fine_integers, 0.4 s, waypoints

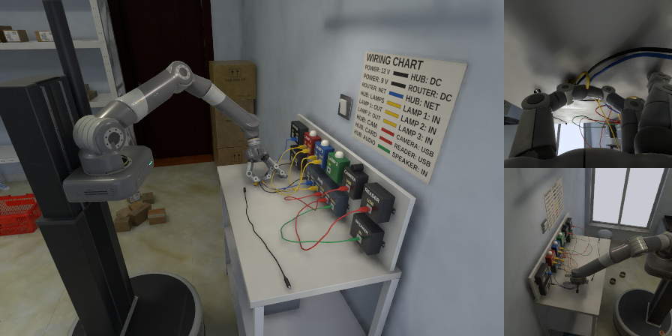R 607 298 17, 20 -45 -87, 96 27 8, 0, tips 0 -12 159, 30 107 170, 0 7 160, -30 105 172. Camera 507 -860 671, 4 89 -45, 100 -4 -1
60691,29821,1710,16285,21097,-3390,0,0,-1209,15857,3034,10735,17009,0,662,16047,-3034,10524,17208

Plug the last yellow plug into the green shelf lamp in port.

58464,28932,3457,16225,21241,-3880,0,0,320,14804,3034,9986,17443,0,-1679,14346,-3034,10819,17008
